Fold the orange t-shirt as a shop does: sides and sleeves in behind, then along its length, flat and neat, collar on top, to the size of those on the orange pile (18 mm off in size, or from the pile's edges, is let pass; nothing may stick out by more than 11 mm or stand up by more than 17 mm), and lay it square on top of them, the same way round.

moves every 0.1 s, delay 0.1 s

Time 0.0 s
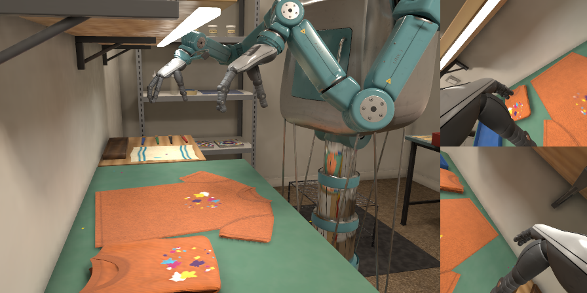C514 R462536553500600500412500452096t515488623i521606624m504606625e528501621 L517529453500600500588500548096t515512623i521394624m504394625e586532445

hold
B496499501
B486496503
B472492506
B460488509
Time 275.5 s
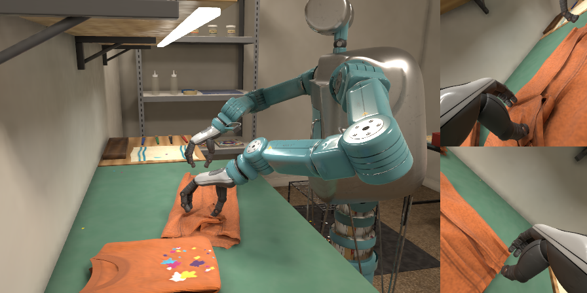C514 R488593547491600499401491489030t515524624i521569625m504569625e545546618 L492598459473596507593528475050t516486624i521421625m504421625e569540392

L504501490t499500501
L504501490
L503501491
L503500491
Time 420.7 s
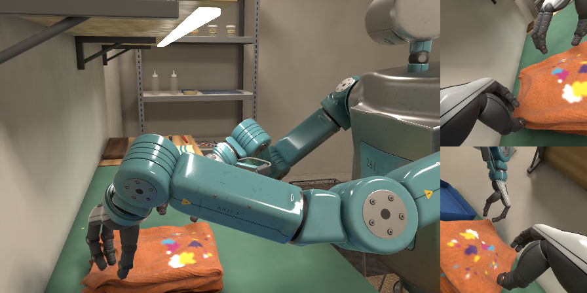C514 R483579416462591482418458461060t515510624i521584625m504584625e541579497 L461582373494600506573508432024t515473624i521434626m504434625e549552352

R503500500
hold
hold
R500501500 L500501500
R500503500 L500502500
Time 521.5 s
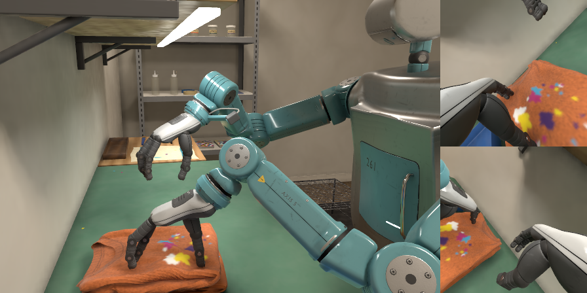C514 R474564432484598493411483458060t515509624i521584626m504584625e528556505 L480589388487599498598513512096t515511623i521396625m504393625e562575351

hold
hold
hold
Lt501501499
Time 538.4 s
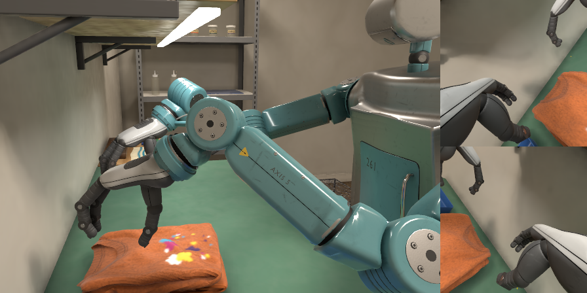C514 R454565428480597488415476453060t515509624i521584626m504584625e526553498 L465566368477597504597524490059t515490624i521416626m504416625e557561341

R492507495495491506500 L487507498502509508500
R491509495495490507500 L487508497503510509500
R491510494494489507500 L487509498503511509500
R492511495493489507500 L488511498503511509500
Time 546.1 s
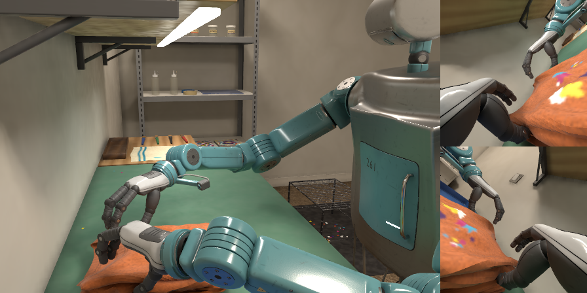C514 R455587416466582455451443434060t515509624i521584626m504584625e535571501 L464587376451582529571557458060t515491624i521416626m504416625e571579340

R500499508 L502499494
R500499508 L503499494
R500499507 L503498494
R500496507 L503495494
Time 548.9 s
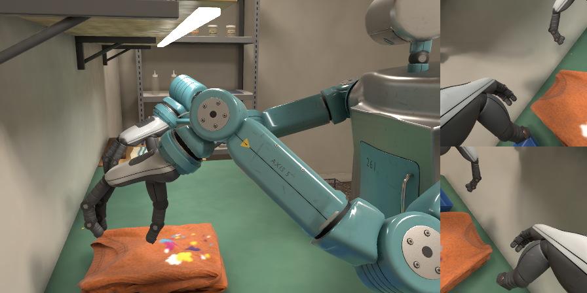C514 R456565429482598491413480456060t515509624i521584626m504584625e526553497 L468565368481598501598519495060t515491624i521416626m504416625e556560342

R500507497498492502500
R499508496498491502500
R500509496497489502500
R500510496497488503500
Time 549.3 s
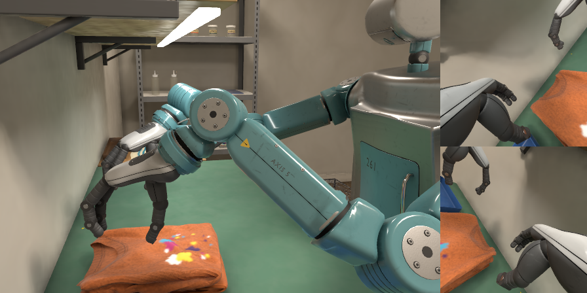C514 R456568427481597486419476446060t515509624i521584626m504584625e527555498 L468565368481598501598519495060t515491624i521416626m504416625e556560342

R499510496497488503500
R499511495497488503500
R499511495496487503500
R500512496496487503500
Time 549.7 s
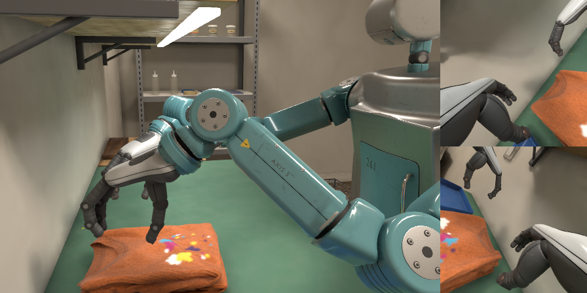C514 R456573424480595478432470433060t515509624i521584626m504584625e528558500 L468565368481598501598519495060t515491624i521416626m504416625e556560342

R499512496497487503500
R499512496497486504500
R499512496496486504500
R499512496496488503500
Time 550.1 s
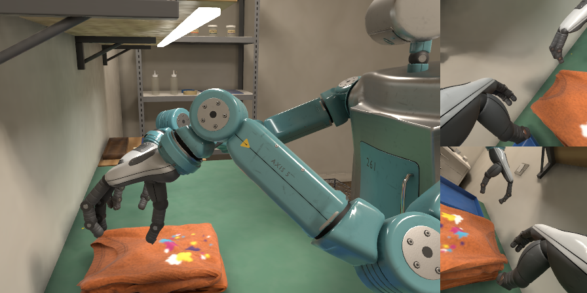C514 R456578422480593469448463423060t515509624i521584626m504584625e529561500 L468565368481598501598519495060t515491624i521416626m504416625e556560342

R498511496497490502500
R499511496499494502500
R499511497
R499511497
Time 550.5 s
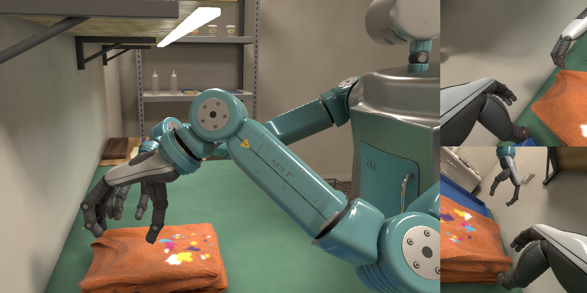C514 R455582421482591464459459418060t515509624i521584626m504584625e530562498 L468565368481598501598519495060t515491624i521416626m504416625e556560342

R499511497
R499510497
R499509498
R499508498
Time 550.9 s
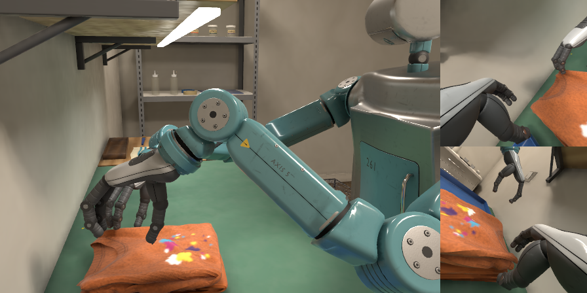C514 R455587419481591464459459418060t515509624i521584626m504584625e530563496 L468565368481598501598519495060t515491624i521416626m504416625e556560342

R499507498
R499507498
R499506499
hold
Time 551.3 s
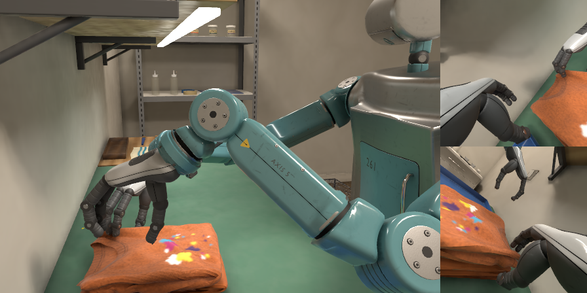C514 R454590419482591464459459418060t515509624i521584626m504584625e530564494 L468565368481598501598519495060t515491624i521416626m504416625e556560342

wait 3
Rt500506500i500495500m500495500
Rt500512500i500489500m500489500
Rt500512500i500488500m500488500
Rt500511500i500488500m500488500
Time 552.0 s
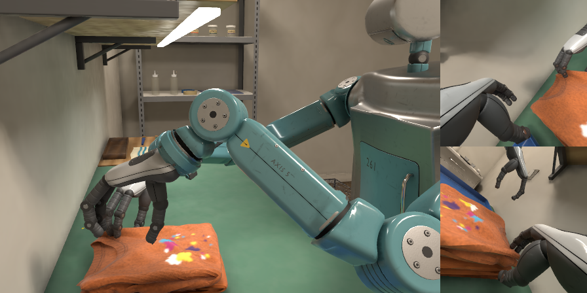C514 R454590419481591464459459418046t516516624i521577626m504577625e531564494 L468565368481598501598519495060t515491624i521416626m504416625e556560342

Rt500508500i500494500m500495500
Rt500502500i500495500m500495500
Rt499502500
Rt500503499i499495499m500498500
Rt501515496i499488497m500495498
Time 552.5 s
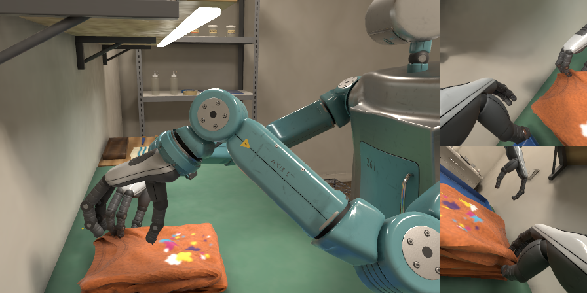C514 R454590419481591464459459418029t515524624i521568626m504568625e531564494 L468565368481598501598519495060t515491624i521416626m504416625e556560342

Rt502525492i499483494m500492497
Rt502520494i500487496
Rt501508498i500494499m500496500
Rt500500501i500498500m500500501
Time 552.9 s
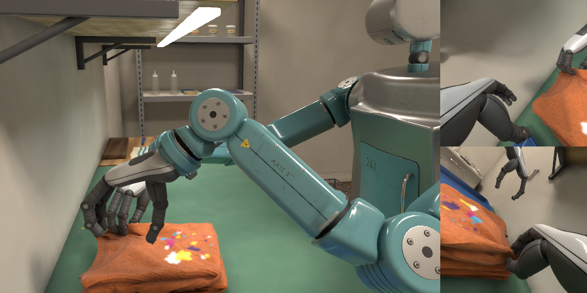C514 R454590419481591464459459418005t516540620i521557623m504562623e531564494 L468565368481598501598519495060t515491624i521416626m504416625e556560342

Rt500498501i500498500
Rt500497502i500499501m500500501
Rt500497502i500500501
Rt499497502
Rm500499500
hold
Rt500499500
Rm500499501
hold
Rt500495500i500505501m500504501
Rt500486501i500516502m500514501
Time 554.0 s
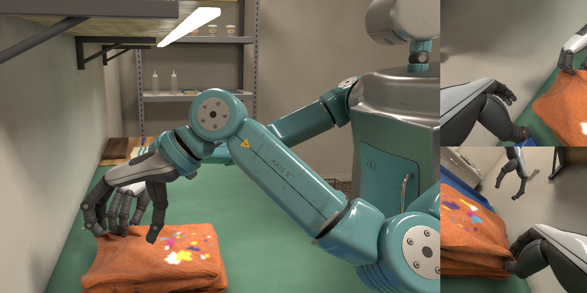C514 R454590419481591464459459418011t515533624i521557625m504560625e531564494 L468565368481598501598519495060t515491624i521416626m504416625e556560342

Rt500478501i500521501m500520500
Rt500480500i500521500
Ri500514499m500512499
hold
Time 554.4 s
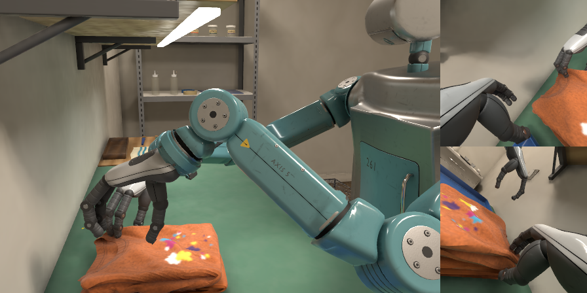C514 R454590419481591464459459418052t515513625i521580626m504579626e531564494 L468565368481598501598519495060t515491624i521416626m504416625e556560342

hold
hold
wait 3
R500498500
R500495501
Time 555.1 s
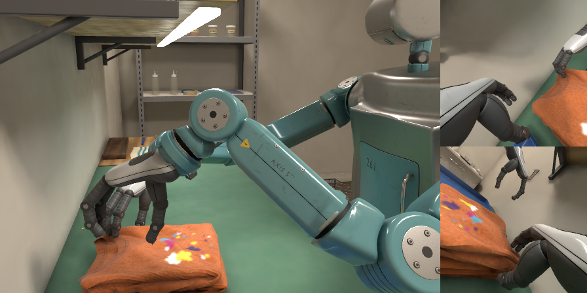C514 R454590419481591464459459418060t515509624i521584625m504584625e531564494 L468565368481598501598519495060t515491624i521416626m504416625e556560342

R501493502
R501492502
R501491502
R501490503
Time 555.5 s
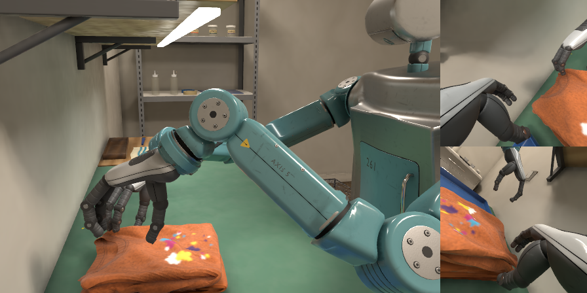C514 R454587419481591464459459418060t515509624i521584625m504584625e530564495 L468565368481598501598519495060t515491624i521416626m504416625e556560342

R502489504
R501489504
R501488503501503499500
R501488503502507497500e498494509
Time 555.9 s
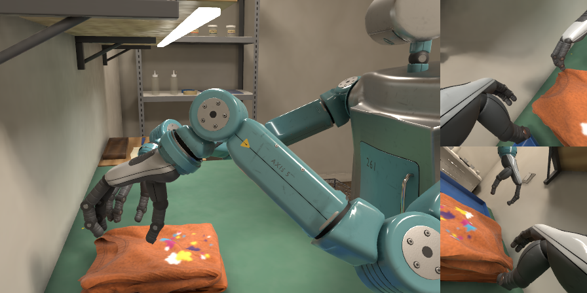C514 R455583421481591464458459419060t515509624i521584625m504584625e530563497 L468565368481598501598519495060t515491624i521416626m504416625e556560342

R502487504503510497500e498493510
R502487504503513497500e498494509 L500500500
R502487504503514497500
R501488504503514496500
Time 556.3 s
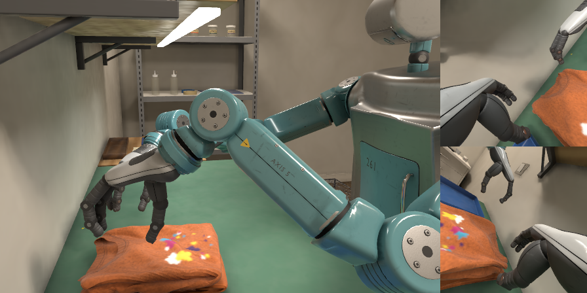C514 R456577423480594471444465425060t515509624i521584625m504584625e529560501 L468565369481598501598519495060t515491624i521416626m504416625e556560342

R501487504503514496500
R501487505503514497500
R501488505504513497500
R500489505504512497500
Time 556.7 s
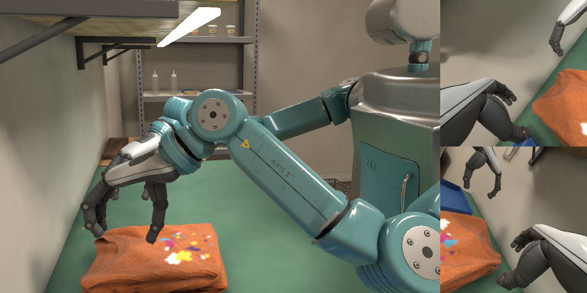C514 R456572425480596480428471437060t515509624i521584625m504584625e528558502 L468565368481598501598519495060t515491624i521416626m504416625e556560342

R500489504503512497500
R501490504503511497500
R501491504503510497500
R500492504502509498500
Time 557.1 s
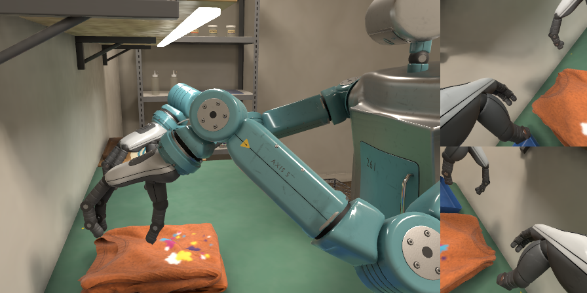C514 R456567427481597487417478449060t515509624i521584625m504584625e526554499 L468565368481598501598519495060t515491624i521416626m504416625e556560342

R500493503502508498500
R500494503502506498500
R500496502501503499500
hold
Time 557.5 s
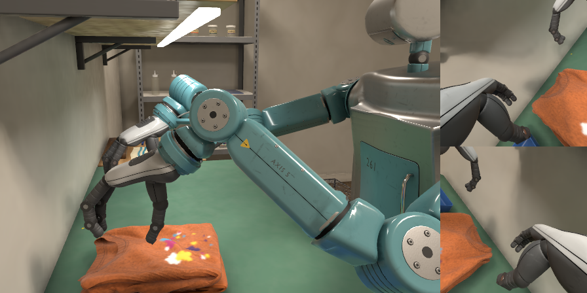C514 R456564429483598492411481458060t515509624i521584625m504584625e525552497 L468565368481598501598519495060t515491624i521416626m504416625e556560342

hold
hold
R497502499499498502500 L496502503500502501500
R495504497497496503500 L493503507501504503500
R493505497496494504500 L490505510501506505500
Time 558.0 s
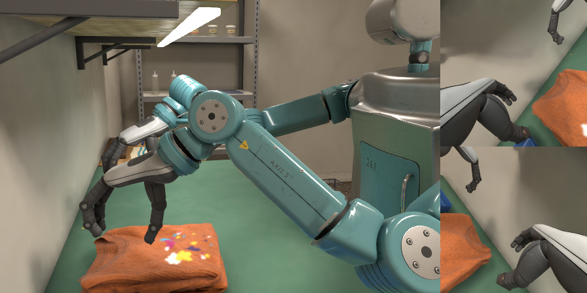C514 R456565428481598491413479456060t515509624i521584625m504584625e525552497 L466565369480598501598520493060t515491624i521416626m504416625e556560342

R492505496496492505500 L489506511501507506500
R491507496495491506500 L488507512501507506500
R490508495495491506500 L488508512502508506500
R491509495494490507500 L488509512502509507500
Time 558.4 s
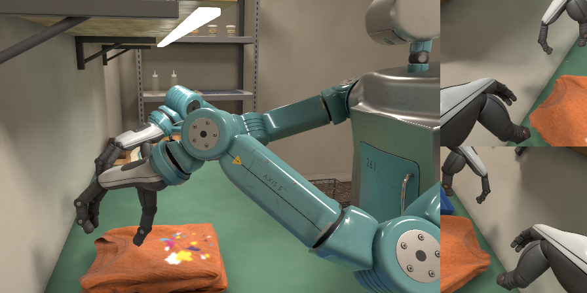C514 R452567427476595482420470448060t515509624i521584625m504584625e527555499 L461568374473596505595528484060t515491624i521416626m504416625e556562344

R491509494494489507500 L488509511502509508500
R491511496494489507500 L488510511502509508500
R491512496493489508500 L489511510502510508500
R492512497493489508500 L490511508502510508500
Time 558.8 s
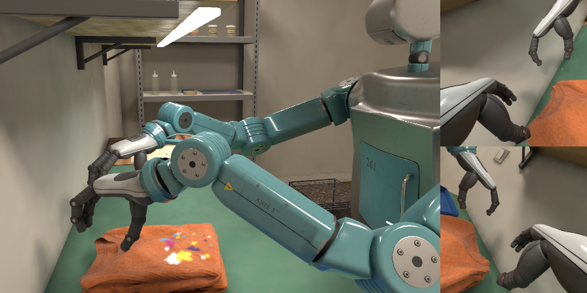C514 R448571424470590469433457439060t515509624i521584625m504584625e528558500 L456572380463592513588539472060t515491624i521416626m504416625e557565346

R493512497493489508500 L491511507502509507500
R494512497494490507500 L492512507501505504500
R495513498495492506500 L493512506500502502500
R496513497 L494512505
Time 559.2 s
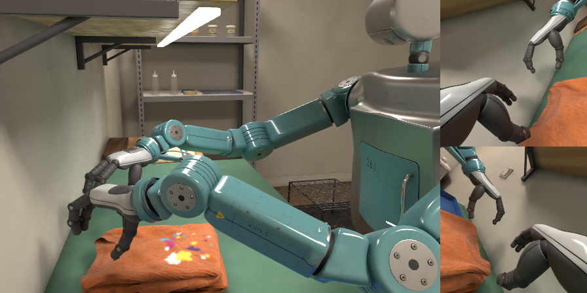C514 R445576422466583456448445435060t515509624i521584625m504584625e530562500 L452577383458589519581546464060t515491624i521416626m504416625e558567347

R497513496 L495512503
R498513497 L497511502
R498513498 L499509501
R499512498 L500508500
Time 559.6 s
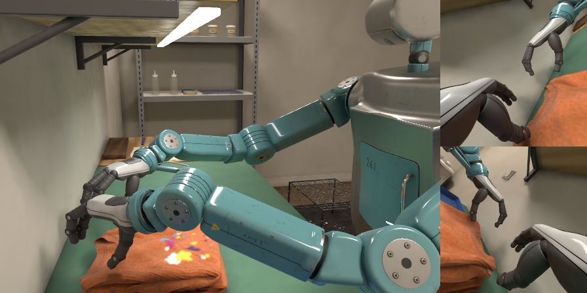C514 R443582421466582454450443434060t515509624i521584625m504584625e530564497 L450581384457589519581547464060t515491624i521416626m504416625e557568350

R499510498 L500507500
R499509498 L500506500
R500508498 L500505500
R501505497 L500503499
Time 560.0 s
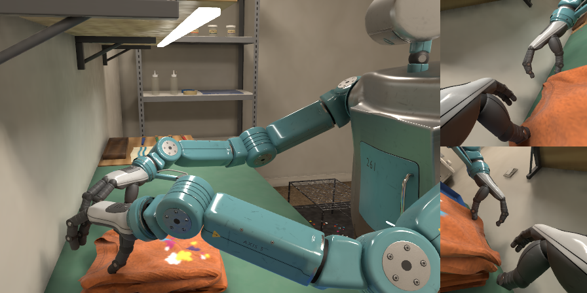C514 R443586420466582454451443434060t515509624i521584625m504584625e531565495 L450584384457589519581547464060t515491624i521416626m504416625e558569350

R501501497 L501501498
R501500496 L501500497
R501500494 L501500497
R501500493 L501500496
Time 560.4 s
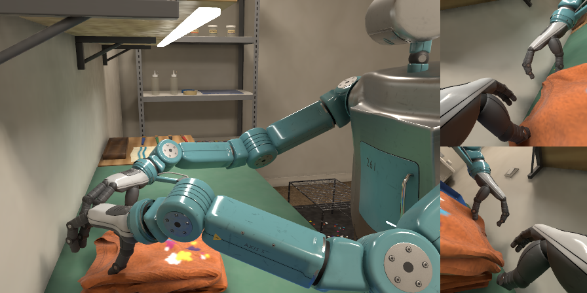C514 R443587418466582454451443434060t515509624i521584625m504584625e531565494 L450585384457589519581547464060t515491624i521416626m504416625e558569350

R501500493 L502500496
R501500493 L502500496
R502500493 L501500496
R502500494 L501500496
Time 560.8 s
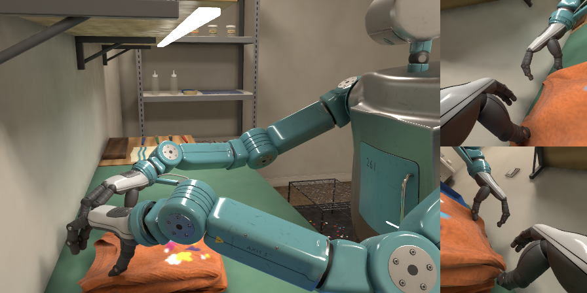C514 R444587415466582454451443434060t515509624i521584625m504584625e531565492 L451585382457589518581546464060t515491624i521416626m504416625e559569349

R501500495 L501500496
R501500495 L501500497
R501500496
L500500499
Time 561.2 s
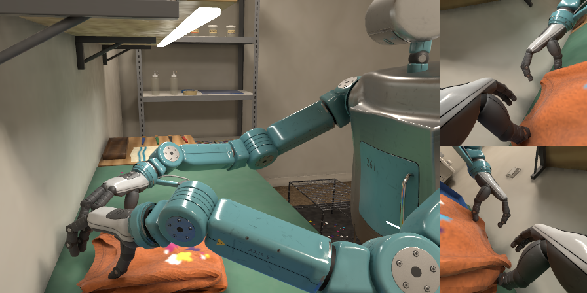C514 R444587413466582454450443434060t515509624i521584625m504584625e531565491 L451585381457589519581546464060t515491624i521416626m504416625e559569348

R500499499
hold
Lt500500501
hold
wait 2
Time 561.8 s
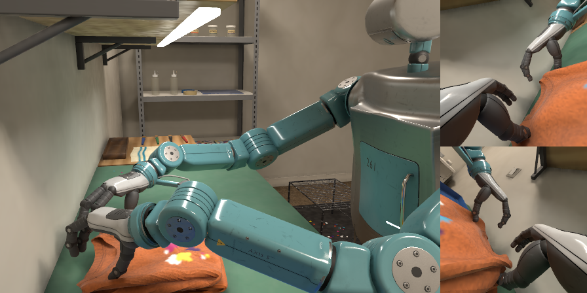C514 R444587413466582454451443434060t515509624i521584625m504584625e531565490 L451585380457589519581546464060t515491625i521416626m504416625e559569348

hold
Lt500500499
hold
R499501501
R498501504 L500500499
R498500506 L501500499
R498500508 L501500498
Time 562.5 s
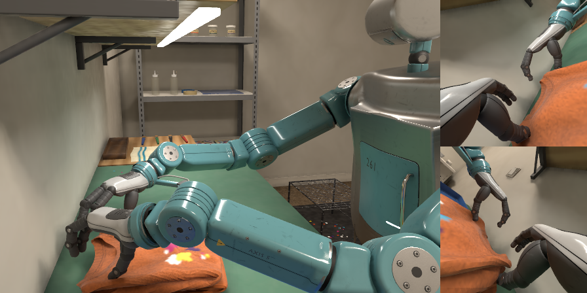C514 R444587414466582454450443434060t515509624i521584625m504584625e531565491 L451585380457589518581546464059t515490624i521416626m504416625e559569348

R499500509500499500500 L501500498t499501500
R501500509
R503500508 L501500499
R506500506e502503514 L501500498
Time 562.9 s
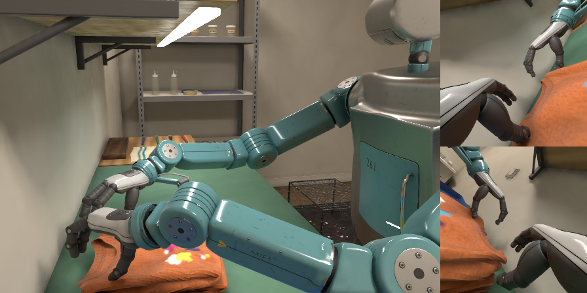C514 R444587418466582454451443434060t515509624i521584625m504584625e531565493 L452585380457589518581546464059t515490624i521416626m504416625e559570347

R510500506e503504516
R513501506
R515501506 Lt499502500
R514501505
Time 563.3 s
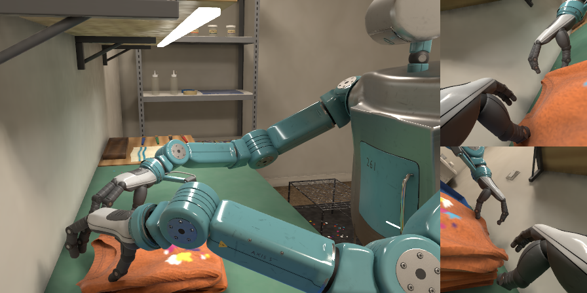C514 R449587420466582454451443434060t515509624i521584625m504584625e533567499 L452585379457589518581547464059t515490624i521416626m504416625e560570347

R512500504
R511500502 Lt500501500
R510500500
R509501499
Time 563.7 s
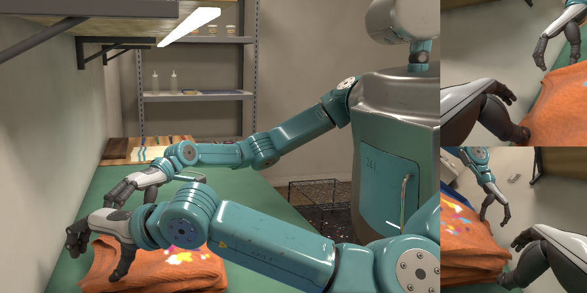C514 R454587421466582454451443434060t515509624i521584625m504584625e535570504 L452585379457589519581546464060t515491624i521416626m504416625e560570347

R507500498
R504500498
R502500497
R501500495
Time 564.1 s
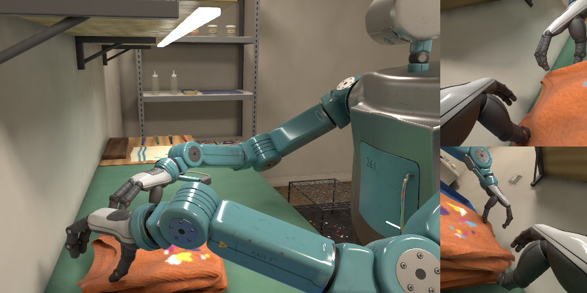C514 R456587421466582454451443434060t515509624i521584625m504584625e537572506 L452585379457589519581546464060t515491624i521416626m504416625e560570347

R501500494
R502500494 Lt501500500
R502500494 Lt501500500
R502501494 Lt500499500
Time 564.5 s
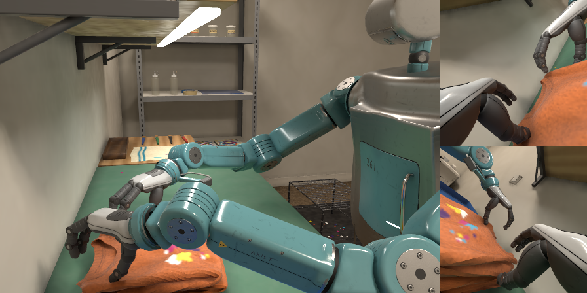C514 R457587418466582454451443434060t515509624i521584625m504584625e536572504 L452585379457589518581546464060t515491624i521416626m504416625e560570347

R502501495
R501500495 Lt499500500
R501500496
hold
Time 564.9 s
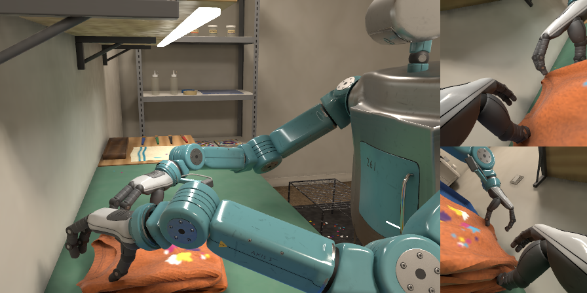C514 R457587416466582454451443434060t515509624i521584625m504584625e536572503 L452585379457589518581546464059t515490624i521416626m504416625e560570347

hold
hold
R500500502 L500498500
R500500504 L500496500t500501500
R500500506 L500494500
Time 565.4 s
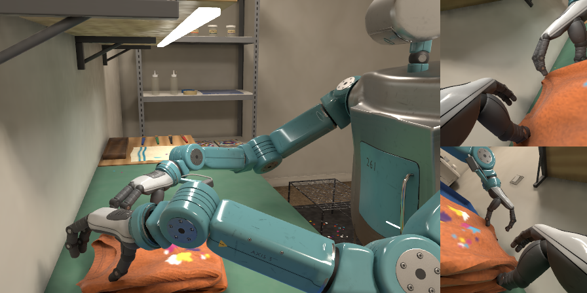C514 R457587416466582454451443434060t515509624i521584625m504584625e536572503 L452584379457589519581546464059t515490624i521416626m504416625e560569347

R499499506 L500494500
R499499507 L500493500
R499499507 L500492500
R500498507 L500492500500499499500
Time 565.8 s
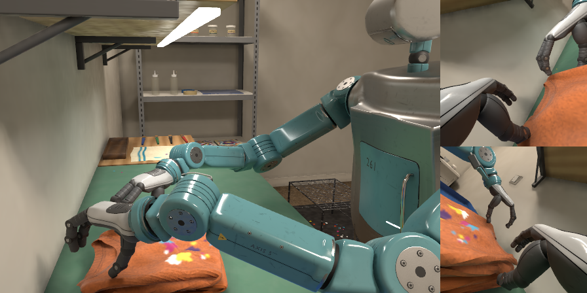C514 R457587419466582454451443434060t515509624i521584625m504584625e537572505 L452581379457589519581547464060t515491624i521416626m504416625e559569346

R500496507 L500492500500497498500
R501490508 L501491500499496496500
R501484508 L502490499499494495500
R500481507 L503490498499493495500
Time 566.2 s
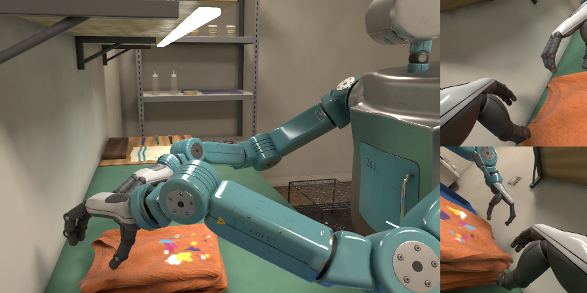C514 R458584422466582454451443434060t515509624i521584625m504584625e537572507 L452578379460590516584543467060t515491624i521416626m504416625e558567346

R500481505501501499500 L505491497499493495500
R500482505503506496500 L507490495499493494500
R499483504506510493500 L508489494498493494500
R499484504507513492500 L509490494498493495500
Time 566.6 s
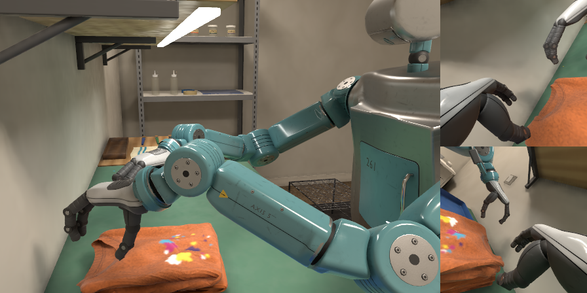C514 R458576425467585459445447435060t515509624i521584625m504584625e535569509 L455573377466594511591535476060t515491624i521416626m504416625e557565346

R498485503508514491500 L510491493499494495500
R499486503508513491500 L511491493499494495500
R499487503507512492500 L512491492499494495500
R498488503506512493500 L512492492499494495500
